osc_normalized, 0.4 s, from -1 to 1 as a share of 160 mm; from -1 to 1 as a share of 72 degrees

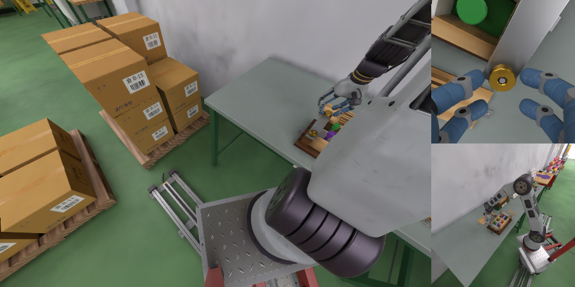R 639 -387 96, 11 -6 -99, 45 89 0, 36, tips 18 -26 147, 18 25 147, -18 25 146, -18 -25 147. Base. Camera 292 175 519, 54 -12 -83, -21 -98 0

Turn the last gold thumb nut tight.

[0.009, 0.027, 0.001, 0.000, 0.000, 0.233, 0.44, 0.000, 0.000, 0.000, 0.000, 0.000, 0.000, 0.000, 0.000, 0.000, 0.000, 0.000, 0.000, 0.000, 0.000, 0.000]
